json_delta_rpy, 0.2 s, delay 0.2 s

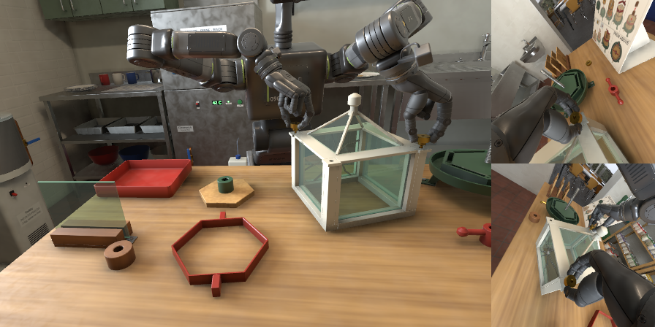R 439 -39 194, 0 0 -100, 54 84 0, 20, tips 16 30 124, 24 65 126, 6 64 125, -10 43 56, -22 42 51. L 612 192 193, 0 0 -100, 2 -100 0, 20, tips 15 -29 124, 25 -64 126, 6 -64 126, -11 -42 56, -22 -42 51. Base. Camera 1163 -196 399, -92 3 -39, 6 100 -7

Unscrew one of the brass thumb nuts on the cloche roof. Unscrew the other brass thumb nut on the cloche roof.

{"right": {"position": {"x": 0.3, "y": 0.0, "z": -0.5}, "rotation": {"roll": 0.0, "pitch": 0.1, "yaw": -14.5}, "grip": 0.27, "thumb": {"thumb_x": -0.2, "thumb_y": -2.7, "thumb_z": 0.2}, "index": {"index_x": 0.2, "index_y": 2.0, "index_z": 0.1}, "middle": {"middle_x": 0.0, "middle_y": 2.1, "middle_z": 0.3}}, "left": {"position": {"x": 0.1, "y": 0.3, "z": 0.1}, "rotation": {"roll": -0.3, "pitch": 0.0, "yaw": -17.9}, "grip": 0.27, "thumb": {"thumb_x": 0.1, "thumb_y": 2.0, "thumb_z": 0.2}, "index": {"index_x": 0.2, "index_y": -2.4, "index_z": 0.2}, "middle": {"middle_x": 0.0, "middle_y": -2.6, "middle_z": 0.3}}}
